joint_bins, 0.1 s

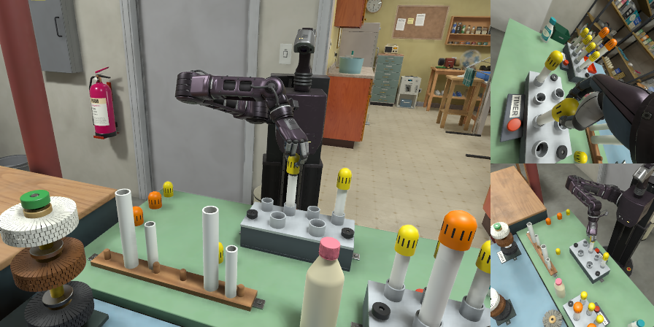R joints 116 45 -95 123 88 -64 46, 434 -41 1129, -1 0 -100, 79 62 -1, 29, tips 13 16 105, 20 57 105, 5 57 105, -8 35 48, -18 35 43. Torso joints 678. Base. Camera 1281 -122 1451, -93 -6 -37, -8 100 3

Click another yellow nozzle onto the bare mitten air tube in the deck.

126 131 128 129 126 131 128 44 128 128 128 128 128 128 128 128 128 128 128 128 128 128 128 128 128 128 128
